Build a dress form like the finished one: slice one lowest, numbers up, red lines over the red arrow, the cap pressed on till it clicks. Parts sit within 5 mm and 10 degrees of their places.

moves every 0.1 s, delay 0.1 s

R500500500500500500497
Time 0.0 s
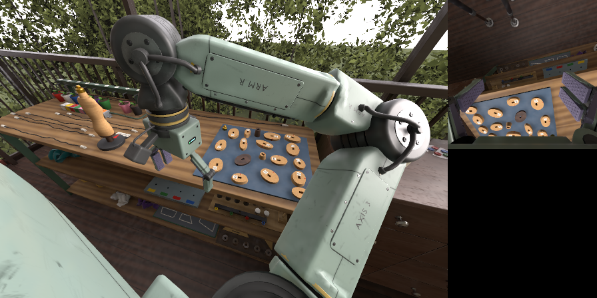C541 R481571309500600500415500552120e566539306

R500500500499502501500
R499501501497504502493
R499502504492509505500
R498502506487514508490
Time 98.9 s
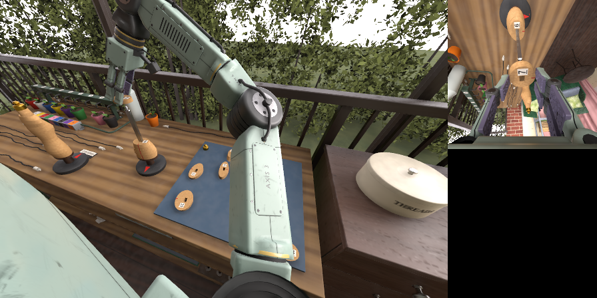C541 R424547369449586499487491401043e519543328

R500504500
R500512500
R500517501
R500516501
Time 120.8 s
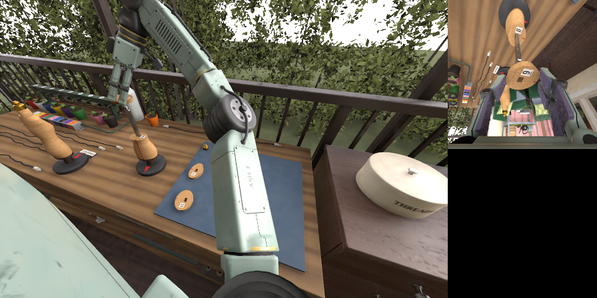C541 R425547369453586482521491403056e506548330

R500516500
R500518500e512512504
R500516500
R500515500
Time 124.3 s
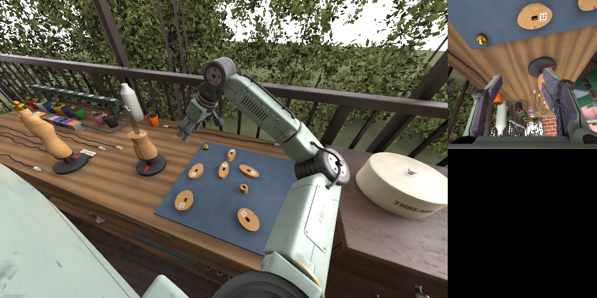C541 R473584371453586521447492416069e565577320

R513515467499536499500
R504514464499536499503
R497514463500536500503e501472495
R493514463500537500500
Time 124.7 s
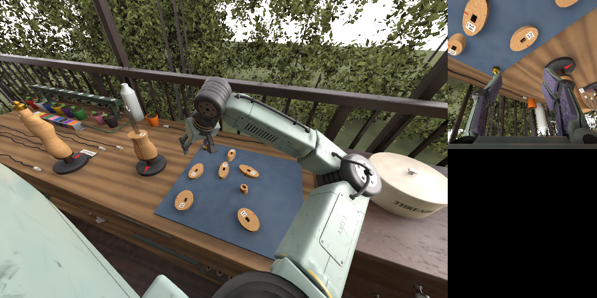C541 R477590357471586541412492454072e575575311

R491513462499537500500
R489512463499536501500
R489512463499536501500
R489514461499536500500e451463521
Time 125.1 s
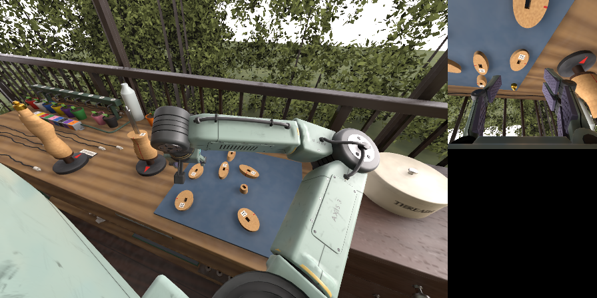C541 R473596339499586551401491512072e563556317

R489520461499532500500e450470519
R490525464499525500500e455481516
R494526477499515501500
R497525488499507501500
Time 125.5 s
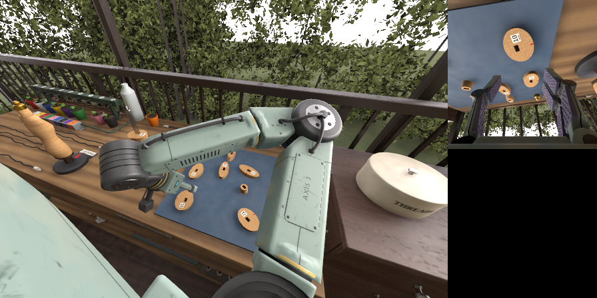C541 R469604326517586548411492545072e547548323

R499516496
hold
hold
R500499500500500500500
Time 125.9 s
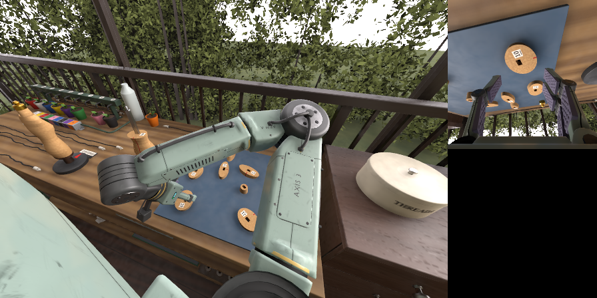C541 R469610324518586547413491548072e543549325

R500502500
R499511500500501500500
R498521499
R498523499500501500500
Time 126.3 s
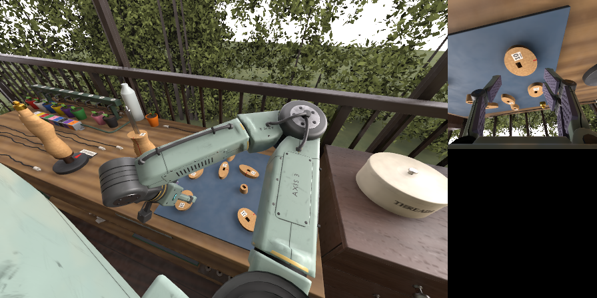C541 R469613324518586547413491549072e543550325

R499520499
R500511500
R500504500
hold
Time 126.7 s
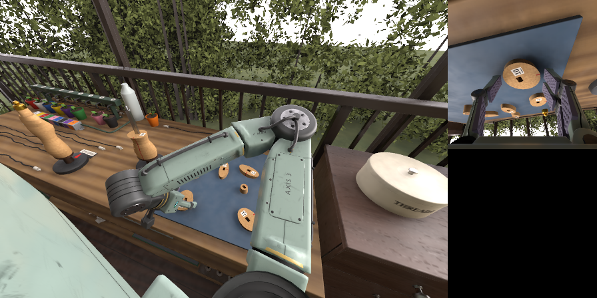C541 R468620324519586547414491550072e540553327

R500500500500500500484
R500500500
hold
hold
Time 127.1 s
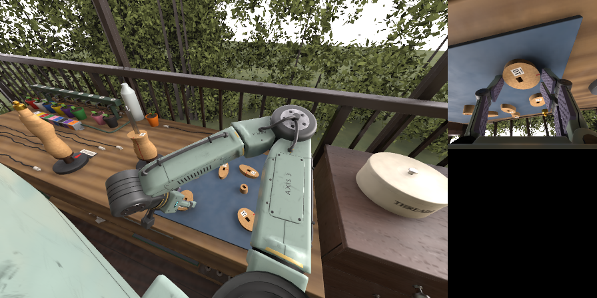C541 R468620324519586547414491550061e540553327

hold
hold
R500500500500500500494
hold
hold
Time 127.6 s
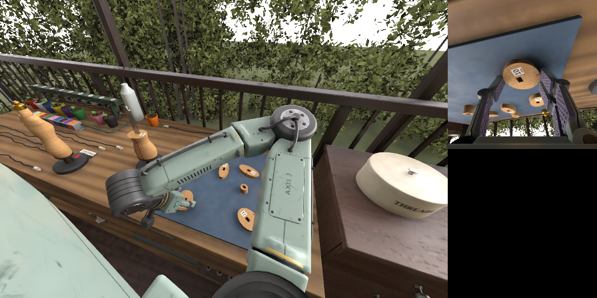C541 R468620324519586547414491550060e540553327

hold
hold
R499487501
R498472502500499500500e504487494
R493456507500495500500e506482491
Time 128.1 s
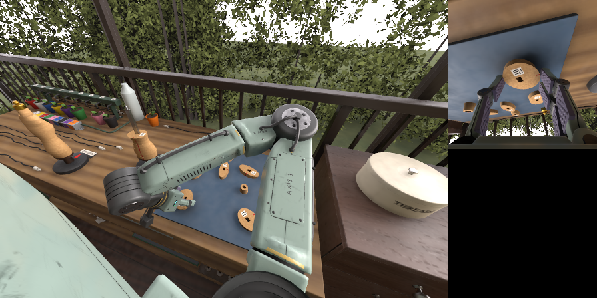C541 R468616324518586547414491549060e540552327

R488446513500489500500e507483490
R482444519500480500500e510491492
R477445523500470500500e513498494
R475448525501465500500
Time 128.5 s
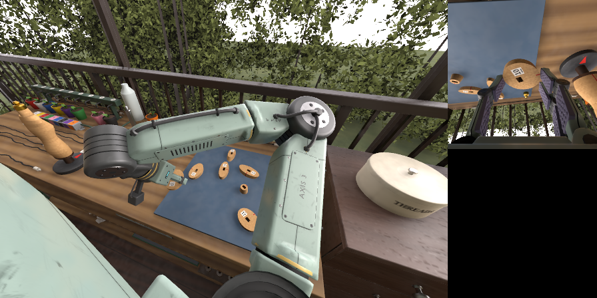C541 R462594330508587549405491530060e544547324

R475447526501462500500
R475449525501462500500
R475448525501462500500
R475449525501463500500
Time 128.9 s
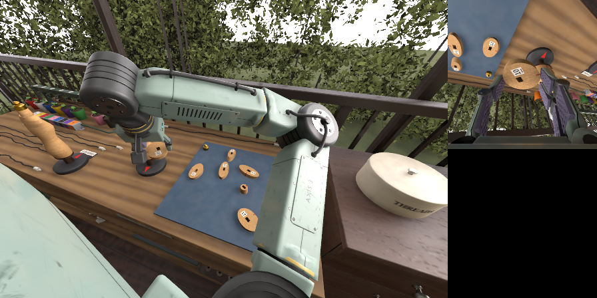C541 R452572340481587546403491476060e547550323

R474449526501462500500
R471454528501463501500e474502510
R467460532500463501500e465498510
R463473537501470501500
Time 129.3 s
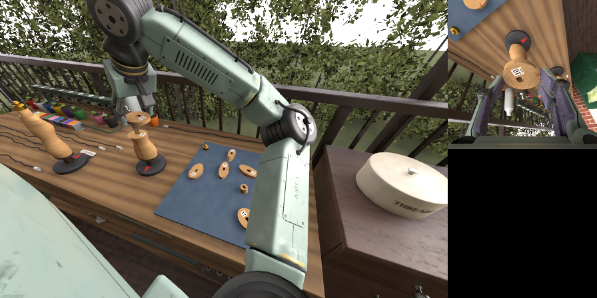C541 R440551351459587529430491429060e539552327

R461484540501477501500
R467494533501487500500
R476499524501494500500
R488501513
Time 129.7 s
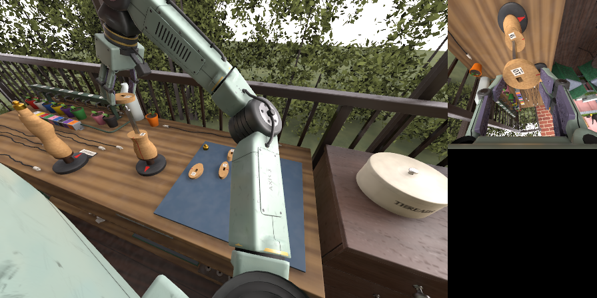C541 R425544366453587515454491412060e518549330

hold
hold
hold
hold
hold
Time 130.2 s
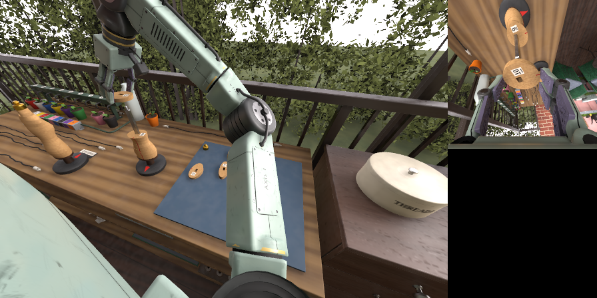C541 R424545368452586516454491412060e517549331

R499510500
R499520499500501500500
R499521500e510512503
R500517500
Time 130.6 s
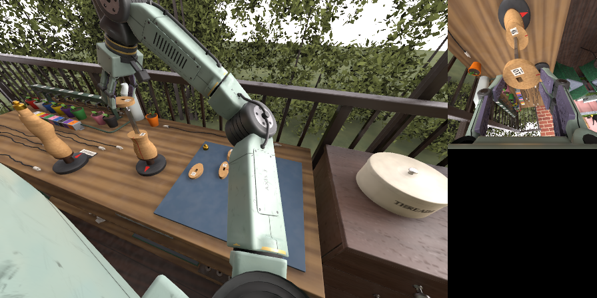C541 R423551368452586517453491412060e520553332

R500514500
R500516500
R500524500
R500532500
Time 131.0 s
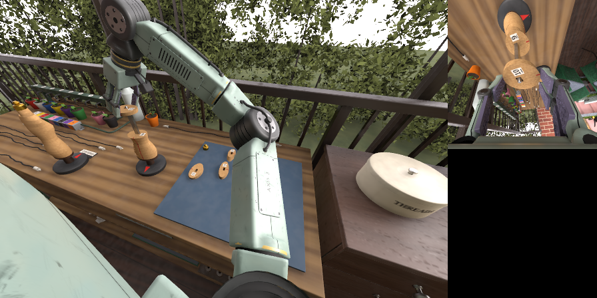C541 R424557368452586517453491412060e521556333

R500541501e512524504
R500544501e513525503
R500536500e510521502
R500524500
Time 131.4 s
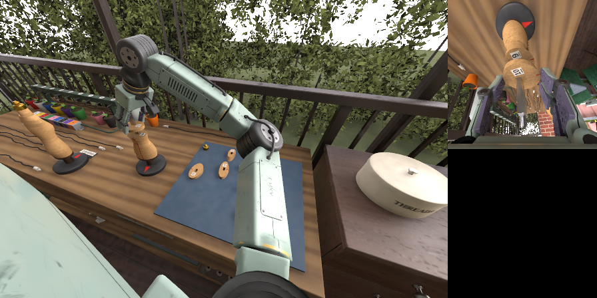C541 R424575368452586517453491412060e527568334

R500511499
hold
hold
hold
R500500500500500500512
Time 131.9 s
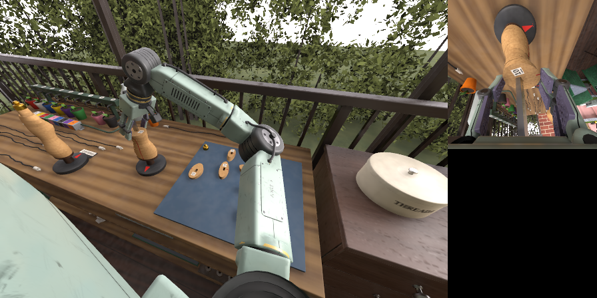C541 R424578368452586517453491412060e528570335

hold
hold
hold
hold
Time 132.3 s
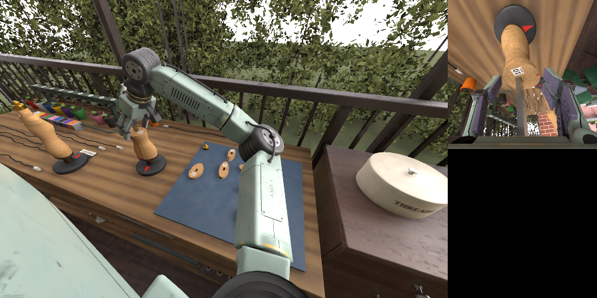C541 R424578368452586517453491412072e528570334

hold
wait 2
R512498494
R526497486
R540496475500499500500
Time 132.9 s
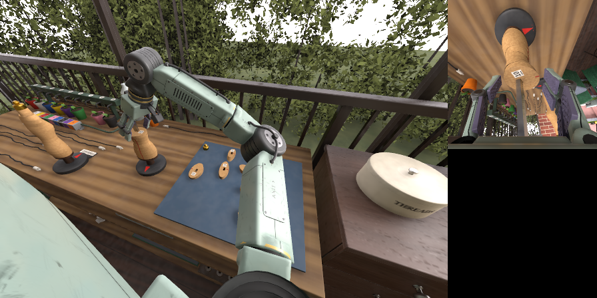C541 R429578365452586517453492412072e533571334

R547497466500495500500e543510488
R548502456500486500500e546518485
R542508450499476500500e537525486
R533512451499468499500
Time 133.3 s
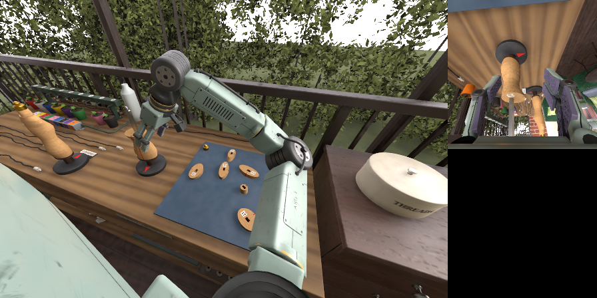C541 R446578350450586511466492406072e547576330

R527513455499463499497
R525513456499460499497e512517493
R524512457499460499500e518500490
R525512456499460499500e520493489
